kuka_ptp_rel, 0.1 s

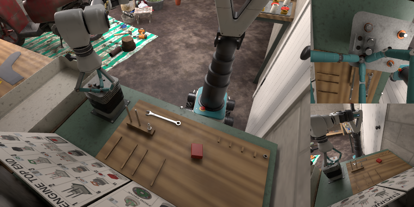R joints 76 72 -65 105 86 -99 -119, 534 -466 149, 0 0 -100, -87 49 0, 11, tips 0 -14 167, 10 7 167, -8 5 167. Torso joints 316. Base. Camera 905 -74 662, -57 -25 -78, -32 94 -7

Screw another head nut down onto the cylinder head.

PTP_REL {A1 0.71, A2 0.07, A3 -0.97, A4 -0.09, A5 0.16, A6 0.34, A7 10.69}
GRIP(0.0)
SET_thumb({thumb_x 0.0, thumb_y 1.2, thumb_z -0.8})
SET_index({index_x -1.3, index_y -0.6, index_z -1.0})
SET_middle({middle_x 1.5, middle_y -0.7, middle_z -1.2})
